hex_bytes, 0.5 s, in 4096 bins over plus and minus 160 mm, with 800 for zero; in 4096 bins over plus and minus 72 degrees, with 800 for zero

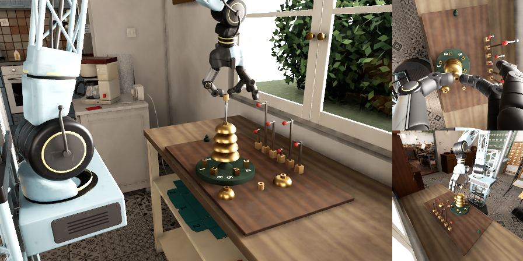R 100 232 1018, 2 96 26, 98 -7 19, 11, tips 0 -21 158, 30 95 176, 0 14 159, -30 95 176. Base. Camera 529, -1 33 94, 100 2 0

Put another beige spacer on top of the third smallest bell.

7427D68688087FF802FF4800800800800800800800800800800800800800800800
